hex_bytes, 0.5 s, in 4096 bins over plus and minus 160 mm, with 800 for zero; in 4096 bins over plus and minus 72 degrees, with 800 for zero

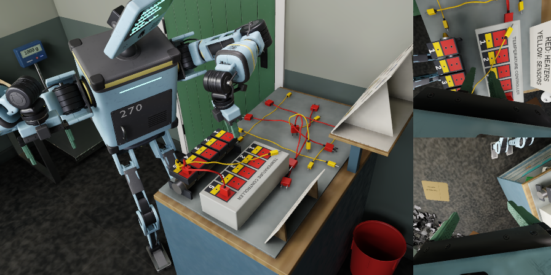R -536 626 822, 0 100 0, 85 0 52, 110. L 12 721 975, 16 98 8, 44 0 -90, 30. Base. Camera 936, -7 60 80, 99 11 0

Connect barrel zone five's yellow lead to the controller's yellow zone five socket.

800800800800800800000BFDA429D5798ACE8F4BAE800800800
